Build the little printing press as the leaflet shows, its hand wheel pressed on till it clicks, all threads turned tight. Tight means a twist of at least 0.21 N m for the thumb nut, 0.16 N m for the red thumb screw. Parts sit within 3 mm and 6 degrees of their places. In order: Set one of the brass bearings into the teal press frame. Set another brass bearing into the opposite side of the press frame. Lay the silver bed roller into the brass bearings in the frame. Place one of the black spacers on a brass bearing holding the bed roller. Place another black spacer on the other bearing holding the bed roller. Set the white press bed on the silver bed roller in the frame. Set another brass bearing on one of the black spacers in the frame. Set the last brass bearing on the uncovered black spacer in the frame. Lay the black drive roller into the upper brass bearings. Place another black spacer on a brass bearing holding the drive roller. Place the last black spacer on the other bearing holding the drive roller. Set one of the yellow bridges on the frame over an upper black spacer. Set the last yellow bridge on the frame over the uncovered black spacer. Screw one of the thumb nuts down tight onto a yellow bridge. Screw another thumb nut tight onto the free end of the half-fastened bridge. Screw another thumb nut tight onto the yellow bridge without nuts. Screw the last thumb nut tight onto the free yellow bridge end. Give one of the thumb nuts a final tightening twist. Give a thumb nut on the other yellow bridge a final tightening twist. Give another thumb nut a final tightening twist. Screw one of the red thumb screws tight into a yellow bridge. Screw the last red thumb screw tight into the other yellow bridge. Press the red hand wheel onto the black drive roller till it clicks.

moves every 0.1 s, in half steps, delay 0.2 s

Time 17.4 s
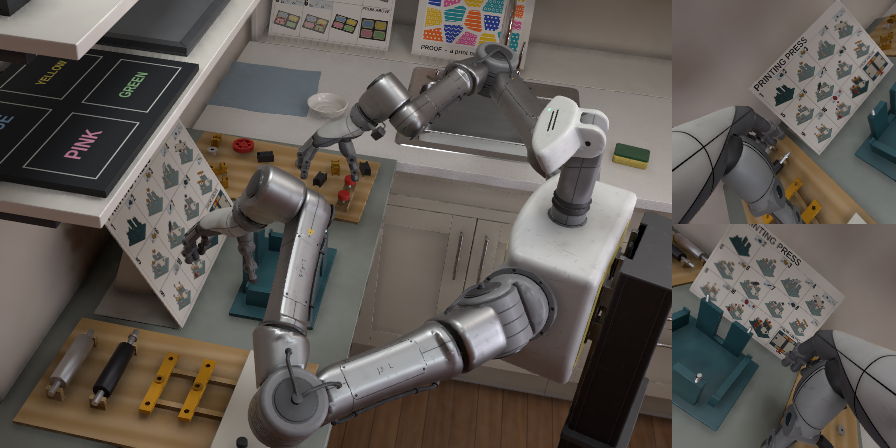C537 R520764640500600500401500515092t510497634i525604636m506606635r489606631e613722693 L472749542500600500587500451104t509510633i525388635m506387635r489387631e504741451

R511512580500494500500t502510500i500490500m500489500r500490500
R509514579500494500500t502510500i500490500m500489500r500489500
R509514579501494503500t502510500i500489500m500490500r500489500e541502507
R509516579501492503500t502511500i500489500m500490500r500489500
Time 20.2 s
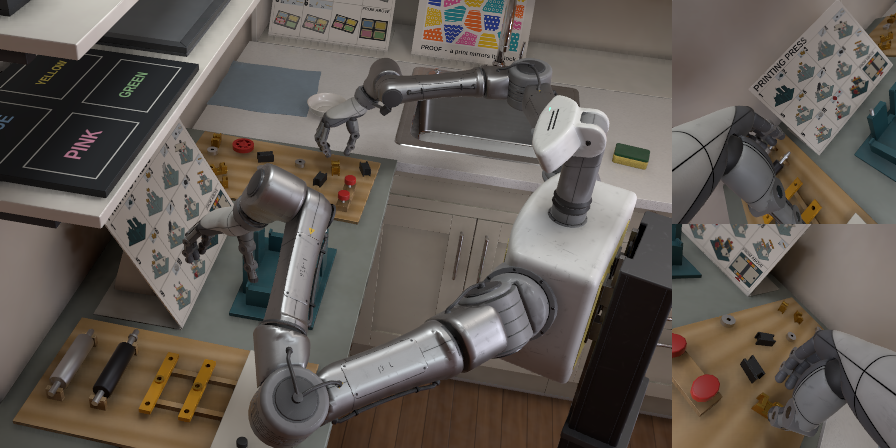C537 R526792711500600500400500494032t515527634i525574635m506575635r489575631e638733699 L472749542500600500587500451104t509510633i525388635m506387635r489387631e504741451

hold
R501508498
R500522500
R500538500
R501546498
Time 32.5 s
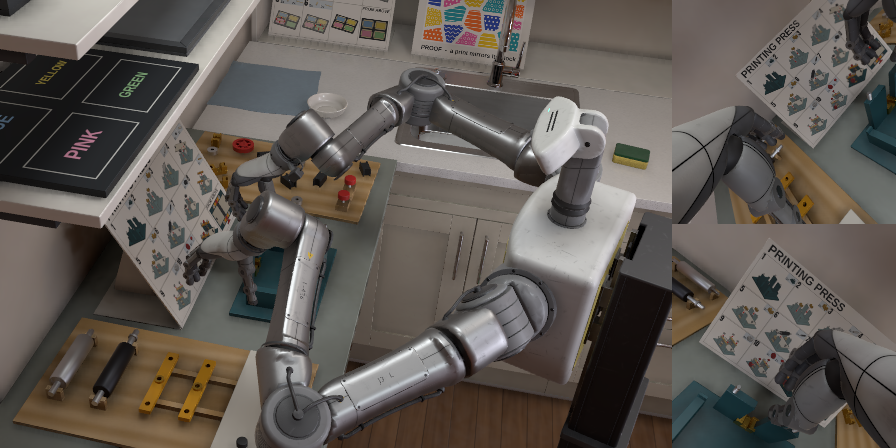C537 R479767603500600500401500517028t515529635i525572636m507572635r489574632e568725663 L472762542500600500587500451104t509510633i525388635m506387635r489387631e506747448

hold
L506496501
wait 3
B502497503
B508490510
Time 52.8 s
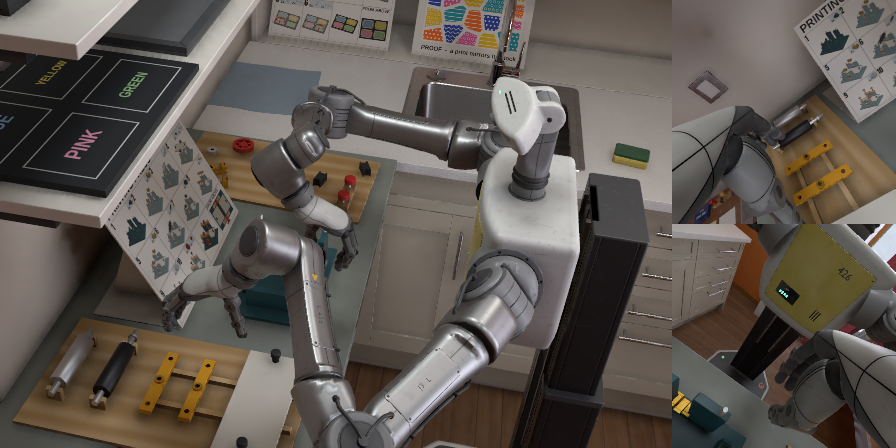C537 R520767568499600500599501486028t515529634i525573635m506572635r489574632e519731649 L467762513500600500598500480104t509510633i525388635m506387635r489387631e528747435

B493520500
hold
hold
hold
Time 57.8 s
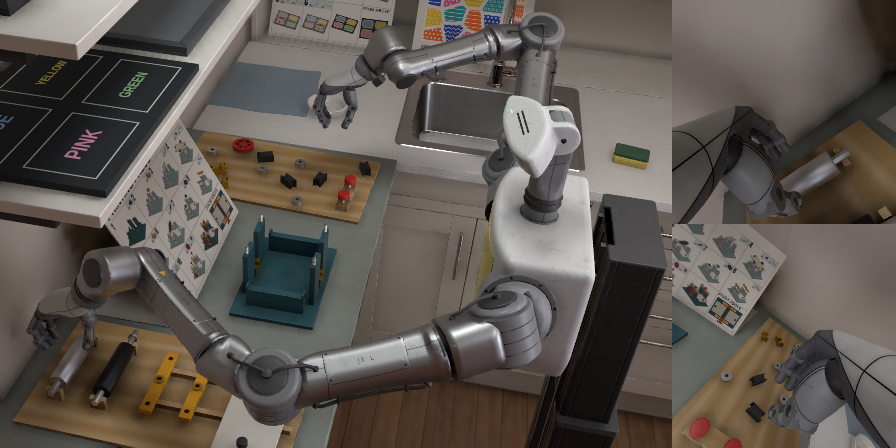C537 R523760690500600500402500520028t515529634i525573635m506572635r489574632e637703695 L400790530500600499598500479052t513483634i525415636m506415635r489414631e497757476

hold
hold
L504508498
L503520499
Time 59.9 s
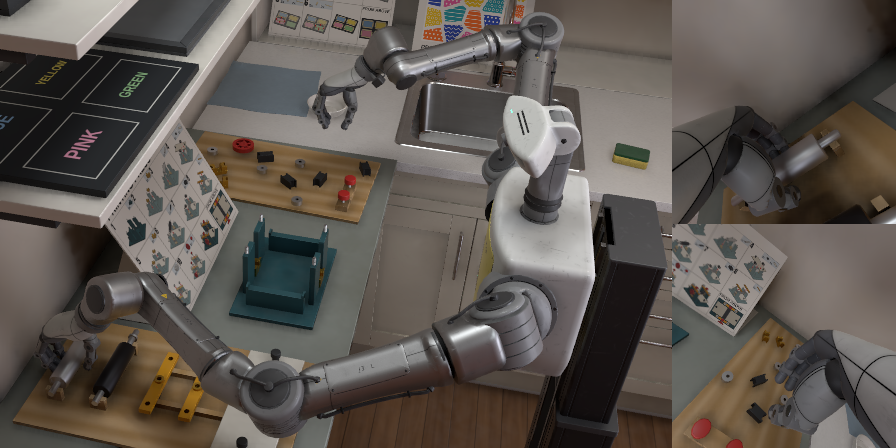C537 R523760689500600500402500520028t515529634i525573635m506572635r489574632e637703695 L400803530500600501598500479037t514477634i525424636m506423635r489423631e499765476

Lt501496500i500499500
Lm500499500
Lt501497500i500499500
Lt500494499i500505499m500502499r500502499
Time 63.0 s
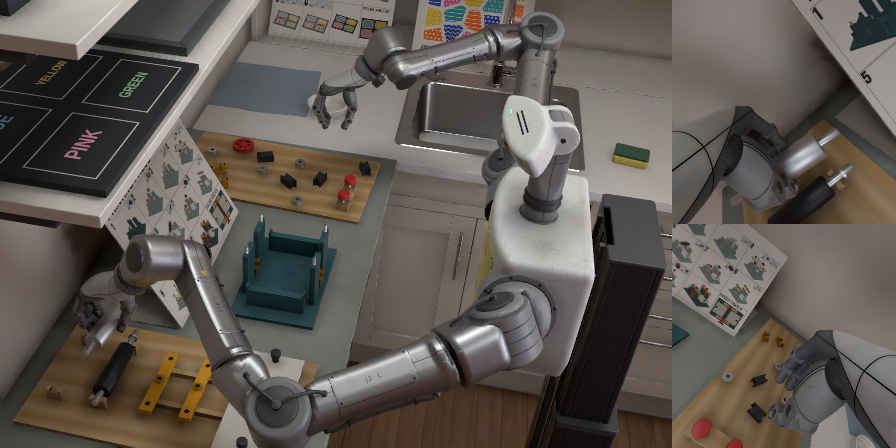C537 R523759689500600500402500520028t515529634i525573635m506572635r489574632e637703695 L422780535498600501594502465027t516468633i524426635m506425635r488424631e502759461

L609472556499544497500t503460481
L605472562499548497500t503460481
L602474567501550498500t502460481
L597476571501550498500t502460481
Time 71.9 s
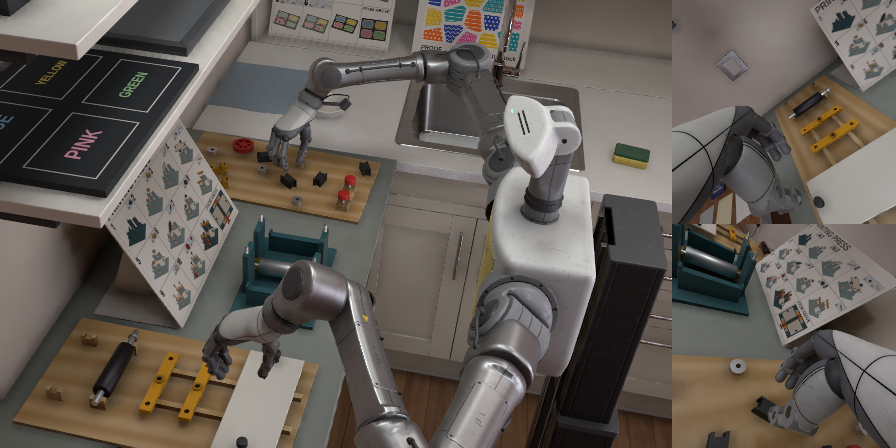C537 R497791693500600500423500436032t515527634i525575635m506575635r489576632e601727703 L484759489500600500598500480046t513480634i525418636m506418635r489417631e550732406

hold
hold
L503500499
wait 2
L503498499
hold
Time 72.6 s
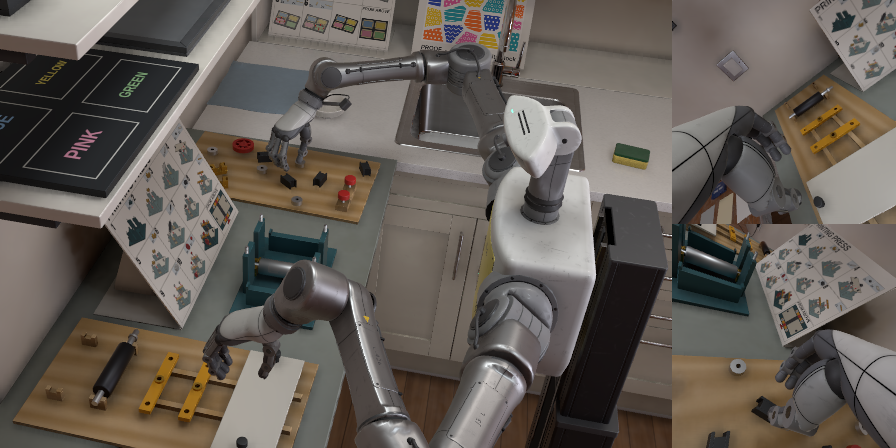C537 R498791693500600500423500436032t515527634i525575635m506575635r489576632e601727703 L485759489499600500598501480046t513480634i525418636m506418635r489417631e550733406

R503500499
R502508501
R499518502
R499534502
R499546502
R502546501
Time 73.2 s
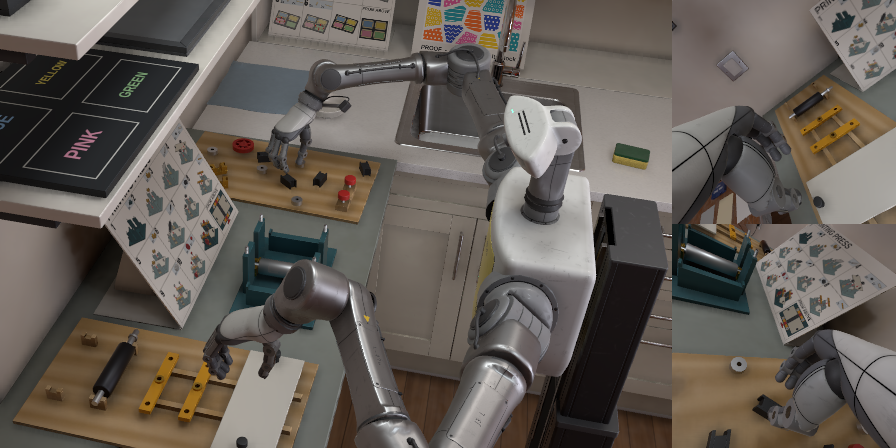C537 R497792693500600500423500436032t515527634i525575635m506575635r489576632e601728703 L485759489499600500598501480046t513480634i525418636m506418635r489417631e550733406

R503538499
R503524499
R503512499
R501504498
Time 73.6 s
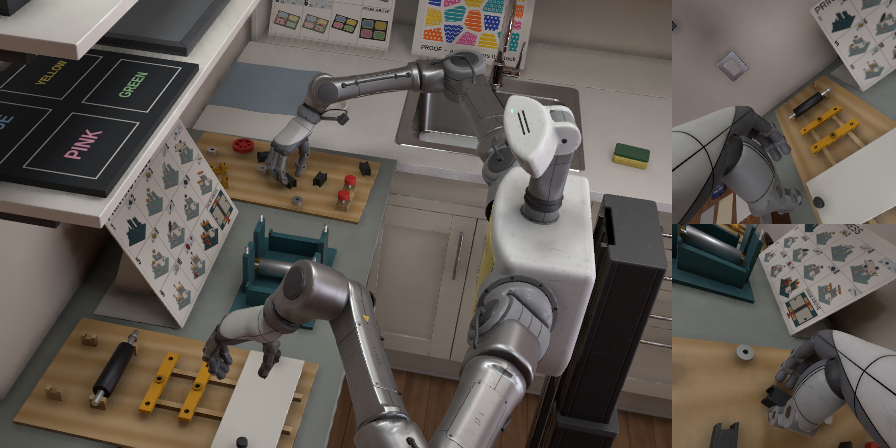C537 R497802694500600500423500436032t515527634i525575635m506575635r489576632e599732703 L485759489499600500598501480046t513480634i525418636m506418635r489417631e550733406

hold
hold
Rt500502500i500498500m500498500r500497500
Rt501505500i500495500m500495500r500494500
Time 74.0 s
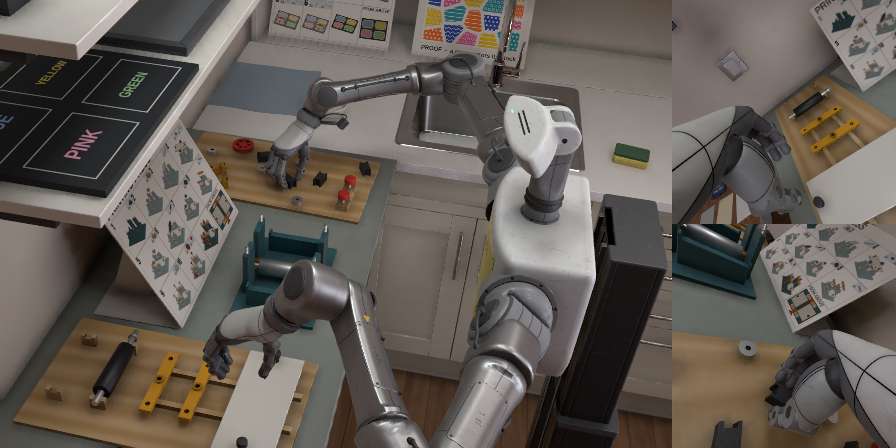C537 R497804694500600500423500436032t515527634i525575635m506575635r489576632e599733703 L485759489499600500598501480046t513480634i525418636m506418635r489417631e550733406

Rt501505500m500495500r500494500
Rt501505500i500495500m500495500r500494500
R503498499t501504500i500495500m500495500r500494500
Rt501504500i500495500m500495500r500494500
Rt500501500i500499500m500499500
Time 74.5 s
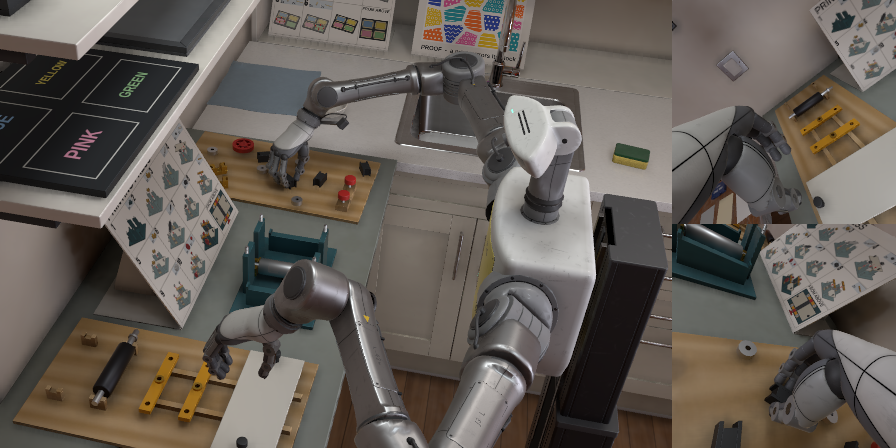C537 R497804694500600500423500436022t515532634i525570635m506570635r489569632e599733703 L485759489499600500598501480046t513480634i525418636m506418635r489417631e550733406

Rt501512496i499495498m500498498r500497499
Rt502523492i499489496m500496497r500496498
Rt503530488i498485494m500493497r500495498
Rt503528489
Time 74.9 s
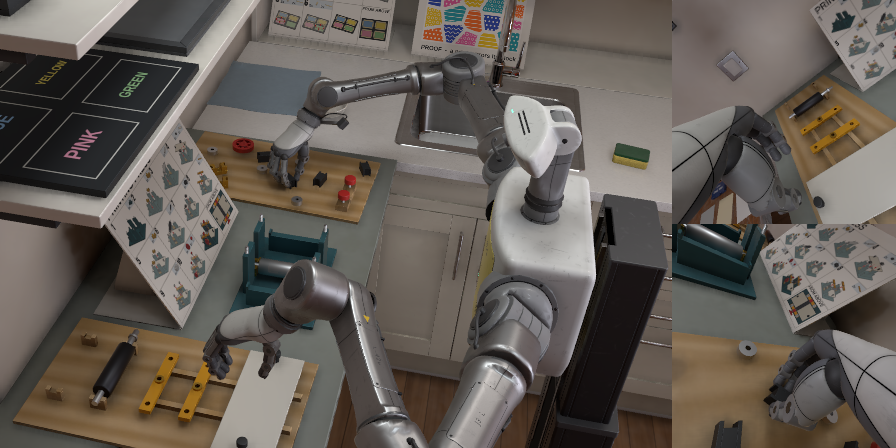C537 R497804694500600500423500436018t516533635i525567636m506567635r489564632e599733703 L485759489499600500598501480046t513480634i525418636m506418635r489417631e550733406

Rt503528489i498484494m500492497
Rt503527489
Rt503527489
Rt503527489
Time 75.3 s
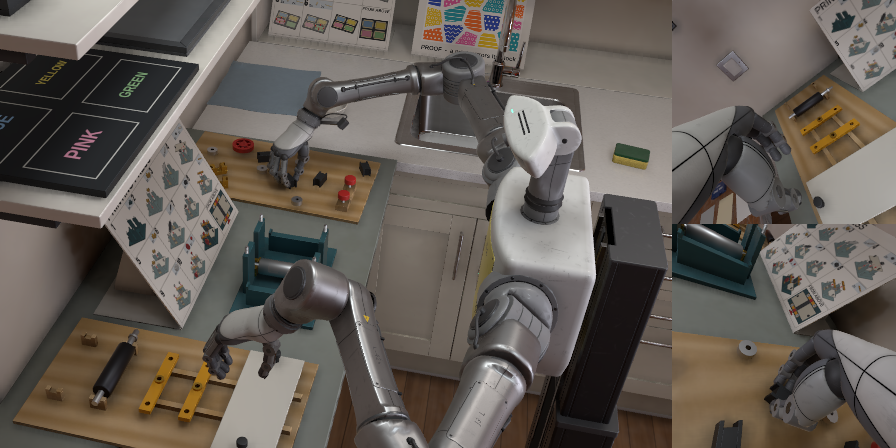C537 R497804694500600500423500436016t516535634i524567635m507566635r489565632e599733703 L485759489499600500598501480046t513480634i525418636m506418635r489417631e550733406

Rt503527489m499493497
Rt503527489
Rt502527489
R503498499t502527489
Rt502527489
Rt502527490
Rt502527490
Rt502527490
R503490499t502527489
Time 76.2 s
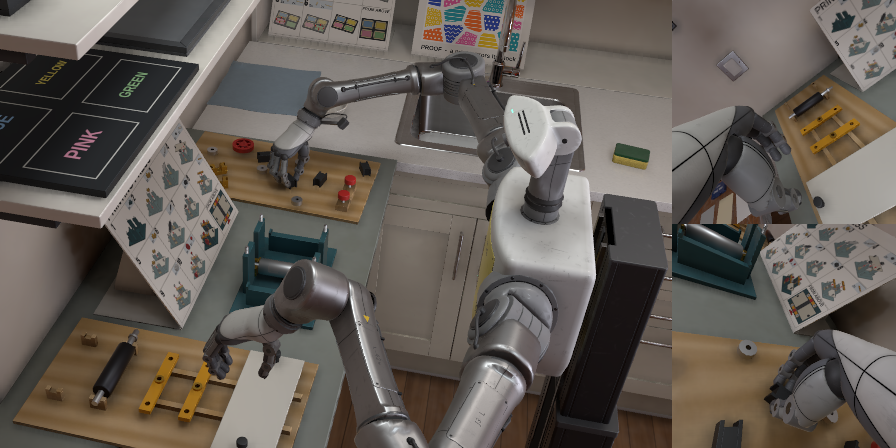C537 R497804694500600500423500436016t516535634i525567635m506566635r489565632e599733703 L485759489499600500598501480046t513480634i525418636m506418635r489417631e550733406

R503476499t502527490
R500450496t502527490m500493498
R499422490t502527490
R498408470500504500500t502527489e502462497
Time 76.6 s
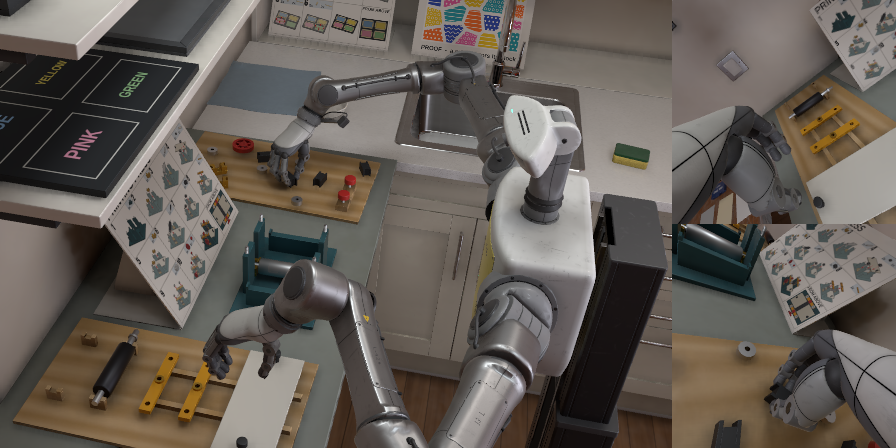C537 R497802694500600500423500436016t516535634i525567635m506566635r489564632e599732704 L485759489499600500598501480046t513480634i525418636m506418635r489417631e550733406

R491410440500512500500t502527489
R485424415500520500500t502527489
R481442398500526500500t502527489
R479456390500530500500t502527489m500493497
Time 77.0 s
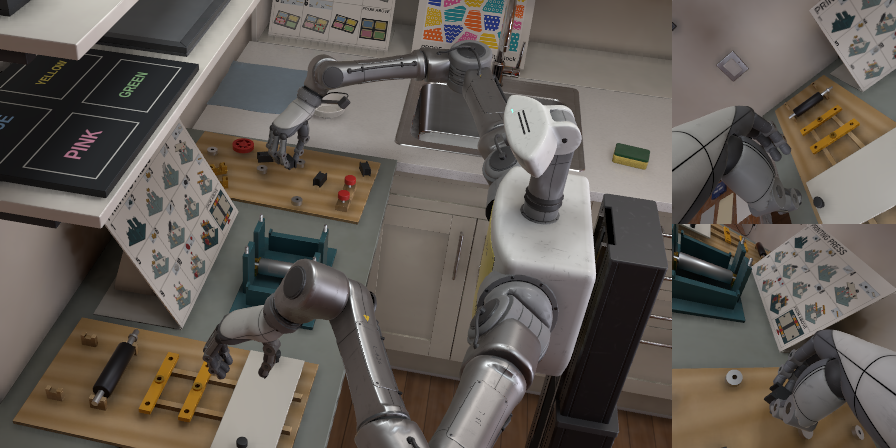C537 R496787690500600500421500438016t516535634i525567635m506566635r489564632e601725703 L485759489499600500598501480046t513480634i525418636m506418635r489417631e550732406

R479464387500532500500t502527490
R480470386499534502500t502527490
R481474384499536502500t502527489
R481476384499538502500t502527489e424512483
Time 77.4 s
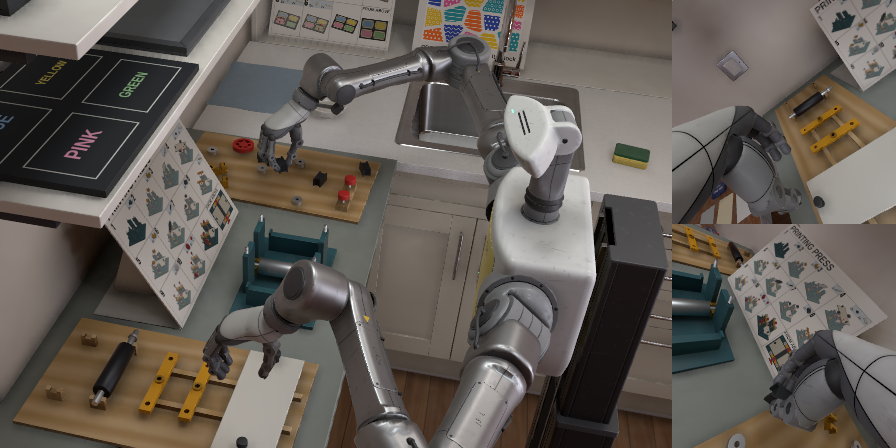C537 R491775665501600501409501458016t516535634i525567635m506566635r489565632e598722702 L485759489499600500598501480046t513480634i525418636m506418635r489417631e550733406

R478478385499538502500t502527489e410508474
R478482385499536502500t502527489
R479484383499536502500t502527489
R479490383500534500500t501527489
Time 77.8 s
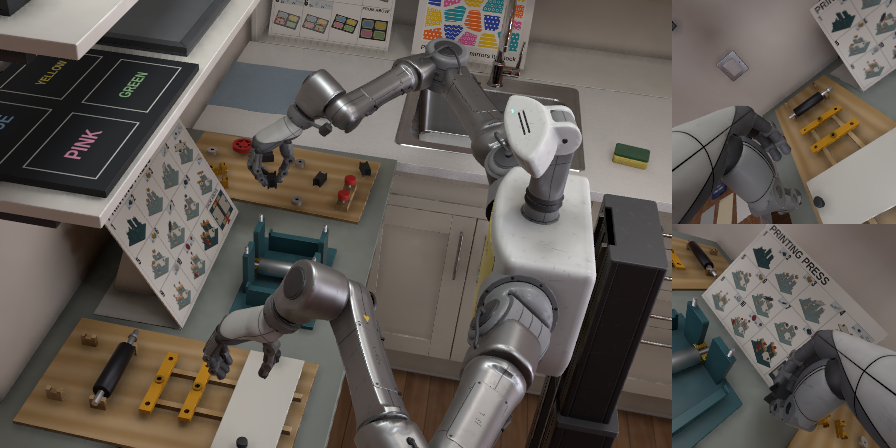C537 R487770640500600501401500484016t516535634i525567635m506566635r489565632e583724698 L485759489499600500598501480046t513480634i525418636m506418635r489417631e550733406

R480498386500532500500t501527489r500494498
R483510399500526500500t501527489
R486526420500518500500t501527489
R491532450499510502500t501527490
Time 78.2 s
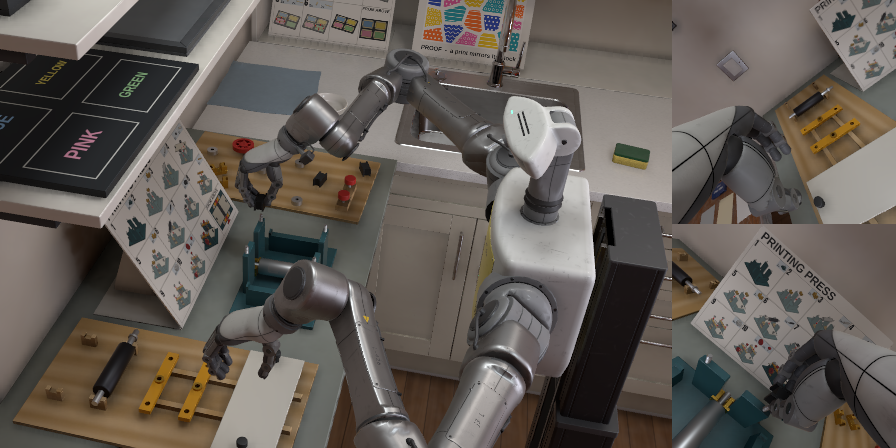C537 R482768615500600500400500510016t516535634i525567635m506566635r489564632e558726687 L485759489499600500598501480046t513480634i525418636m506418635r489417631e550733406

R499530478t501527490e478518482
R505520496t501527490e495510497
R504508500t501527489
Rt501527489
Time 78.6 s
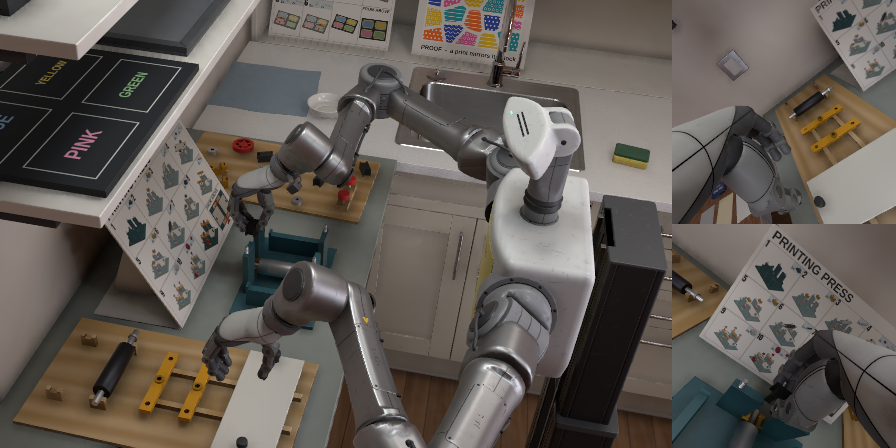C537 R479774603500600500402500519016t516535634i525567635m506566635r489564632e547730678 L484759488499600500598501480046t513480634i525418636m506418635r489417631e550733406

Rt501527490
Rt501527490
Rt501527490
Rt501527490
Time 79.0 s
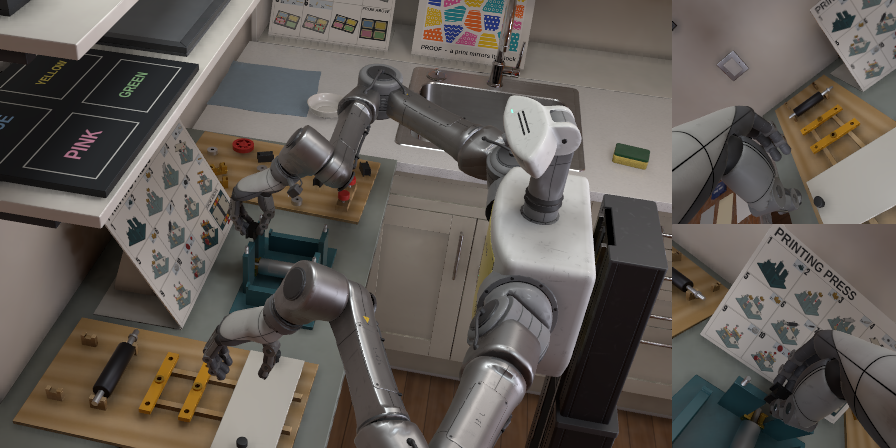C537 R479775603500600500402500519016t516535634i525567635m506566635r489564632e547731678 L485759488499600500598501480046t513480634i525418636m506418635r489417631e550732406

R504498505t501527490
Rt501527490
Rt501527490
R503498502t501527490
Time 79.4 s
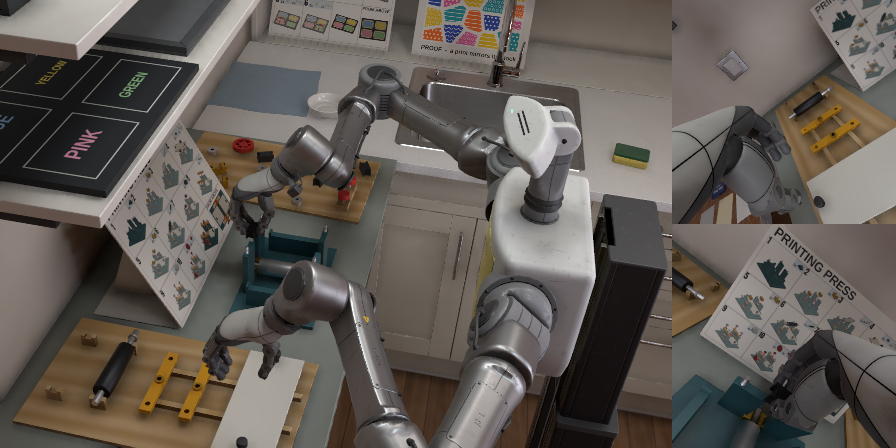C537 R479775603500600500402500519016t516534634i525567635m506566635r489564632e547731678 L485759489499600500598501480046t513480634i525418636m506418635r489417631e550732406

Rt501527490
Rt501527490
R503500502500496500500t501527490
R505504503500492500500t501527490
R504508505500490500500t501527490
R504510505502490501500t501527490
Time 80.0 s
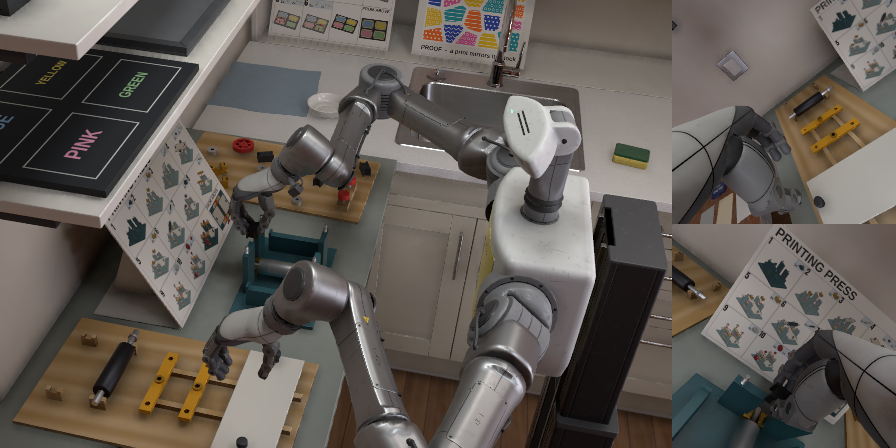C537 R479776603500600500401500517016t516534634i525567635m506566635r489564632e548731678 L485759488499600500598501480046t513480634i525418636m506418635r489417631e550732406

R502512504t501527490
R503512502500498500500t501527490
R502508501t501527490
R503504502t501527490
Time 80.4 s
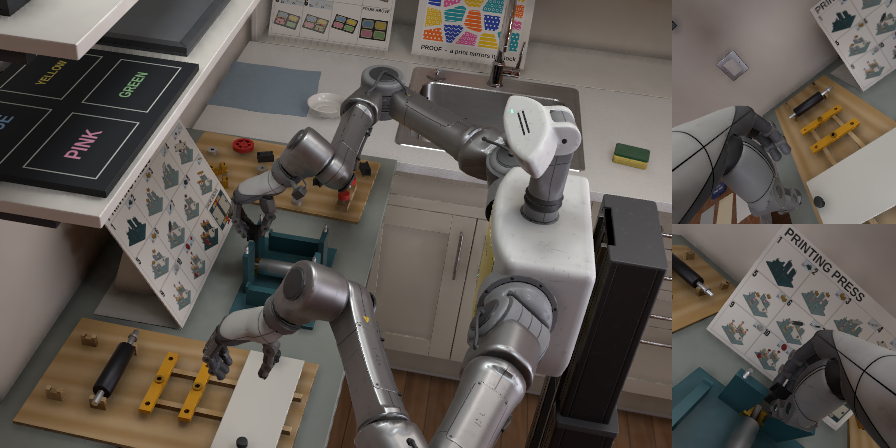C537 R480778604499600501401499511016t516534634i525567635m506566635r489564632e549732680 L485759489499600500598501480046t513480634i525418636m506418635r489417631e550732406

Rt501527490
Rt500527490
Rt500527490
Rt500527490i498485495
R502500501t500527490m500494498
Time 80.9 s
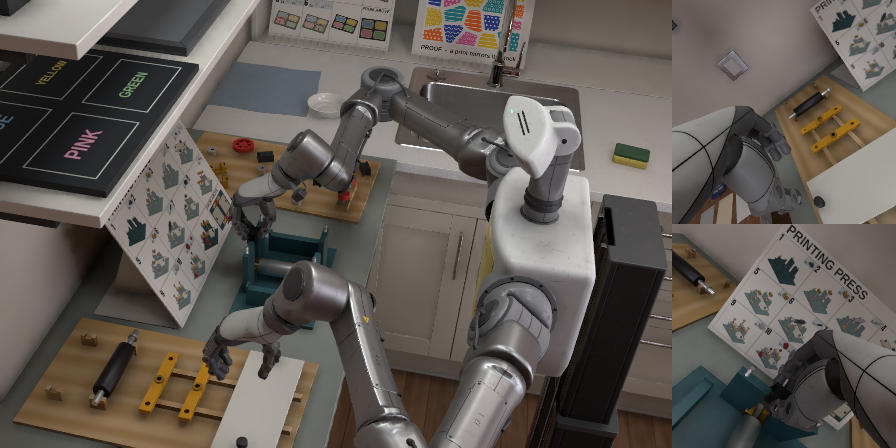C537 R480779604500600501401500511016t516534634i525567635m506566635r489564632e549733680 L485759488499600500598501480046t513480634i525418636m506418635r489417631e550732406

R502508501t500527490
R503518502t500527490
R503532502t500527489
R503544502t500527489
R503546502t500527489
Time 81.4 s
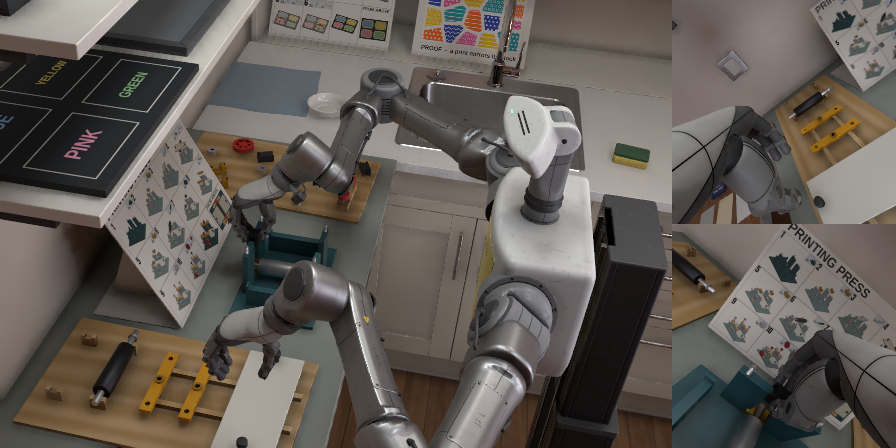C537 R480781604500600501401500511016t516535634i525567635m507566635r489564632e549735680 L485759488499600500598501480046t513480634i525418636m506418635r489417631e550732406

R503542502t500527490r501494497
R503534502t500527490e502518501
R503526502t500527490
R503516502t500527490r500495498
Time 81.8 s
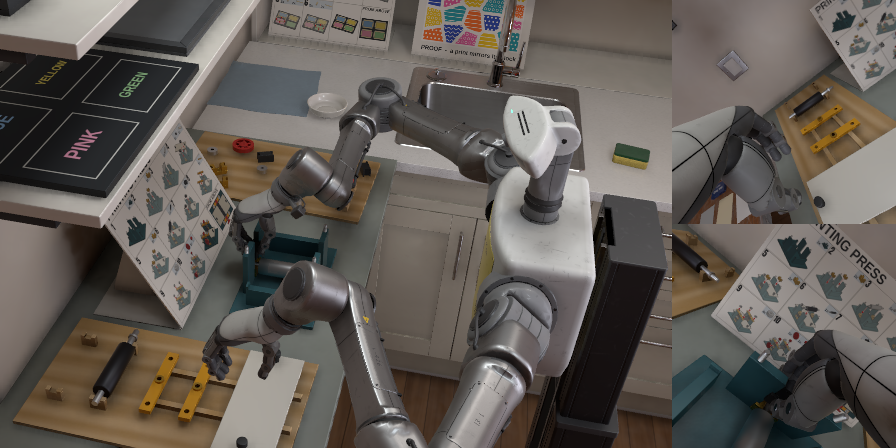C537 R480791604500600501401500511016t516535634i525567635m507566635r489564632e549741680 L485759488499600500598501480046t513480634i525418636m506418635r489417631e550732406

R503510502t500520493i499488496m500495498r500496499
Rt500507498i500496499m500498499r500499500
Rt500499500i500501500m500501500r500500499
Rr500500499
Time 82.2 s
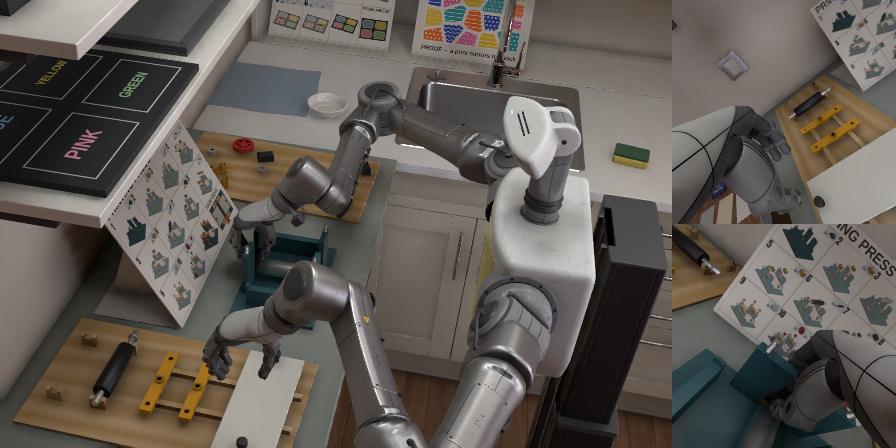C537 R480794604499600501401499511016t516535634i525567635m507566635r489565631e549743680 L485759488499600500598501480046t513480634i525418636m506418635r489417631e550733406

Rt500499500i499500500r500500499
Rt500498500i499500500m500501500r500501500
Rt499496500i500502499m500503499r500503500
R503504502t499494500i500505499m500505499r500507500
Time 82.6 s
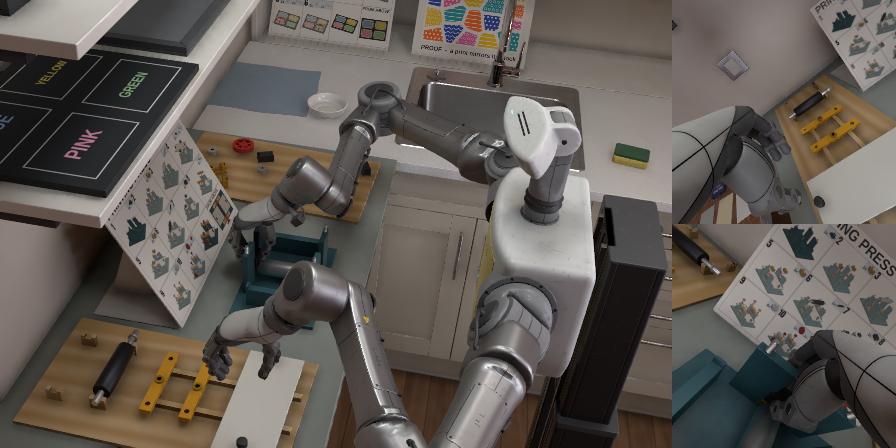C537 R480794604500600501401500511019t516534634i525569636m507568636r489566631e549743680 L485759488499600500598501480046t513480634i525418636m506418635r489417631e550733406

Rt499493501m500504500
Rt499493502i500502501
Rt499493502i500499501
Rt499493502r499500500
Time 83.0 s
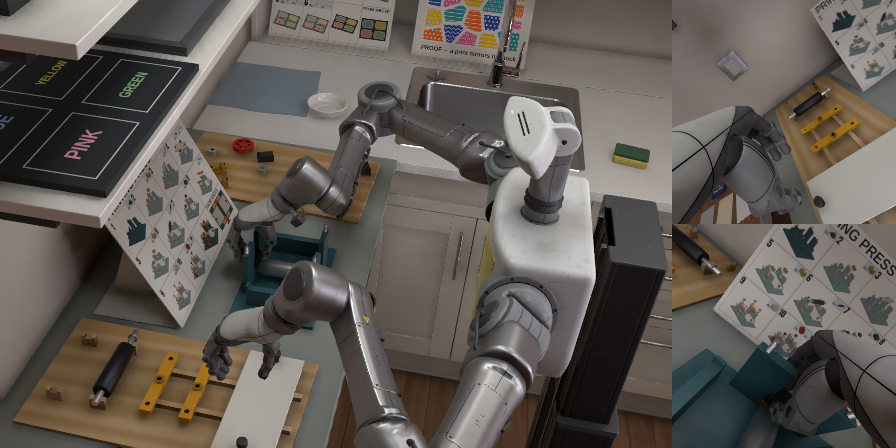C537 R480795604500600501401500511026t516532633i524574635m507573635r489573631e549743680 L485759488499600500598501480046t513480634i525418636m506418635r489417631e550733406

Rt499492501
Rt499493501
Rt499493501
R505502503
R505490503
R503470502t499495501
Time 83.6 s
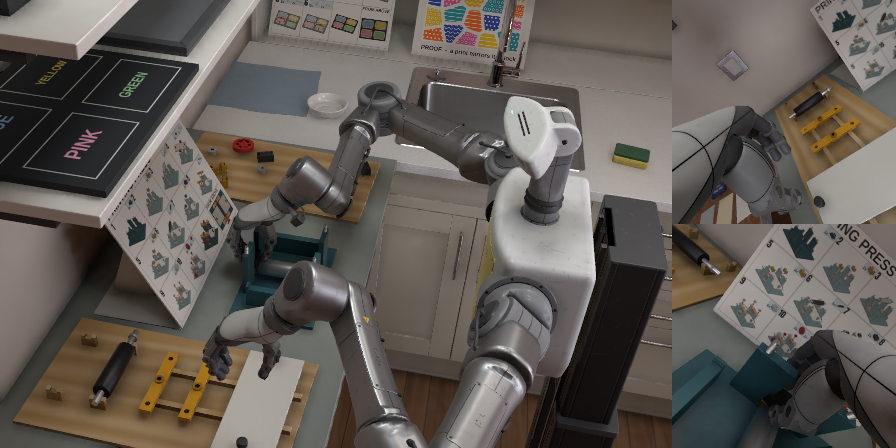C537 R480794604500600501401500511028t515529634i524573636m507573635r488574631e549743680 L485759488499600500598501480046t513480634i525418636m506418635r489417631e550733406

R502434501t500501500
R503406502i500502499m500502500r500502500
R509392513t501503499e510432506
R513394532500502500500i500502500e525430516
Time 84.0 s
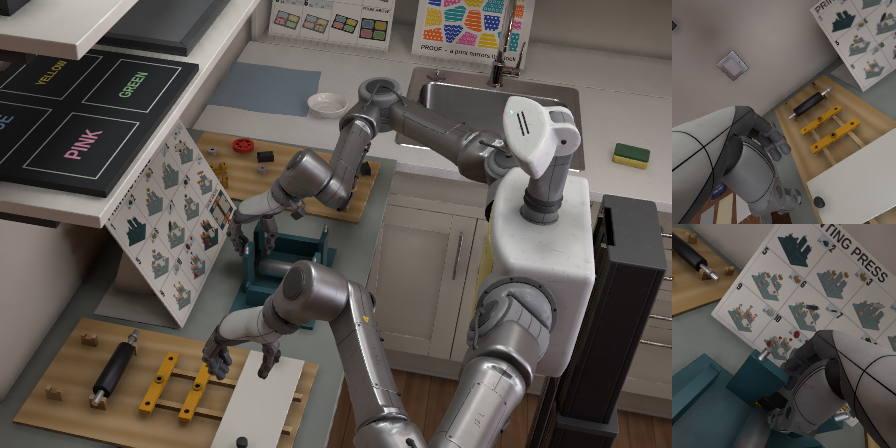C537 R480788604500600501401500511033t514524635i524573636m507573635r488574631e549739680 L484759489499600500598501480046t513480634i525418636m506418635r489417631e550733406

R525424565500504500500e553448536
R540462598500508500500e580472553
R546490614498510499500e600486563
R547502617498510499500
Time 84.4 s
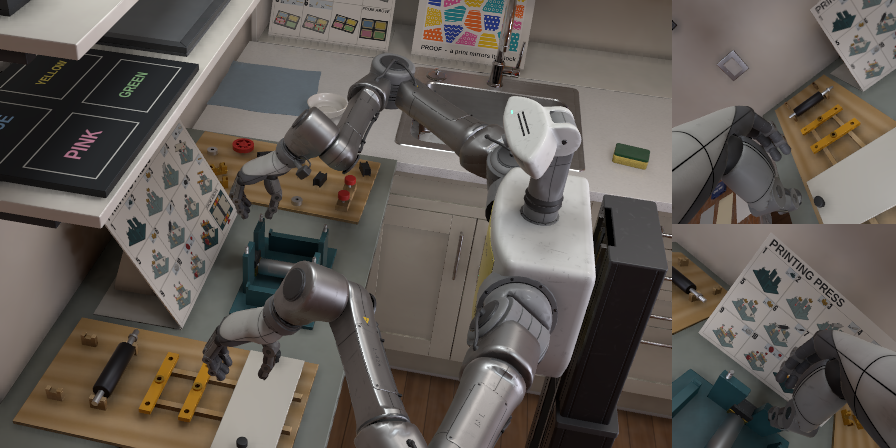C537 R482768611499600501401499513032t515527634i525575635m507575635r488576631e555726684 L485759488499600500598501480046t513480634i525418636m506418635r489417631e550733406

R545510616501512498500
R546514614501512498500
R546516611500512500500
R546518611500512500500
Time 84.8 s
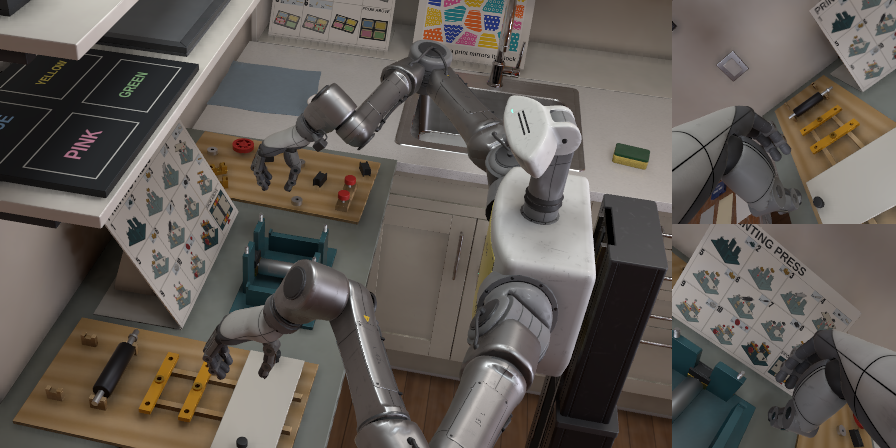C537 R492768636500600500402500520032t515527634i524575635m507575635r488576631e578723697 L485759489499600500598501480046t513480634i525418636m506418635r489417631e550732406

R545522613501512498500
R545524613501512498500
R546526611500512500500
R546528611500512500500
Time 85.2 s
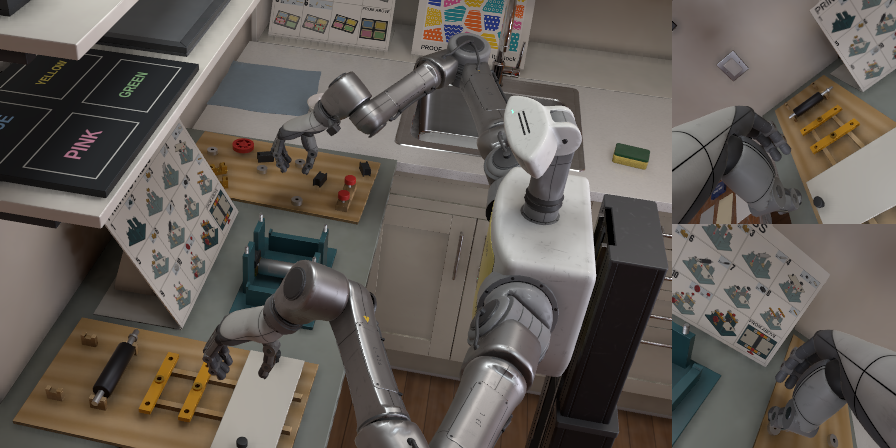C537 R501772660500600500404500529032t515527634i524575635m507575635r488576631e601720702 L485759489499600500598501480046t513480634i525418636m506418635r489417631e550733406

R543532608500512500500
R540538601502510501500
R534546581502506501500
R526550556500504500500
